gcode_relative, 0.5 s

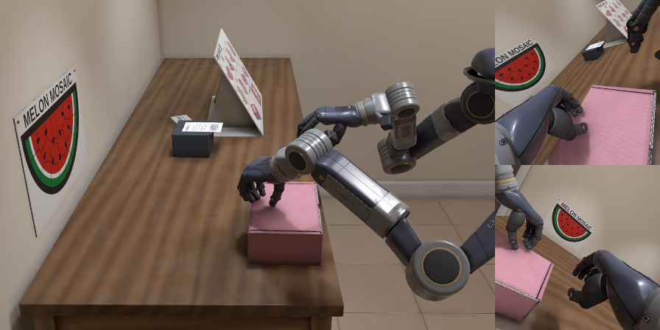R 503 -166 931, 51 -5 -86, 85 -9 51, 26, tips 15 26 124, 21 67 126, 4 68 125, -13 67 122, -27 70 110. L 613 -19 878, 2 -29 -96, -71 67 -22, 20, tips 16 -28 125, 21 -62 125, 4 -62 125, -13 -63 122, -27 -65 109. Base. Camera 643 1076 1464, 1 -91 -42, -100 -1 -1

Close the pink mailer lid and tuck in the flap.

T1 G91 G1 X2.0 Y-9.5 Z3.3 A0.2 B0.5 C0.2 S26.5
T2 G91 G1 X-1.0 Y1.3 Z5.3 A0.0 B-3.7 C1.0 S19.5
T2 M100 (thumb) -0.6 -3.6 -1.0
M100 (base) -0.3 0.1 0.0
